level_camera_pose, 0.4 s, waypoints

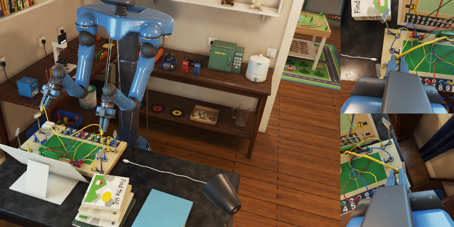R -668 1085 1640, -38 81 -44, -87 -16 46, 12. L -291 1100 1472, -12 86 -50, -94 7 33, 12. Base. Camera 1306, 4 55 84, 100 -8 0
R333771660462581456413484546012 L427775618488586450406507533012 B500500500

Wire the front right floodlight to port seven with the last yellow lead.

R338781657466585458420498560000 L422779619485585449404500528000
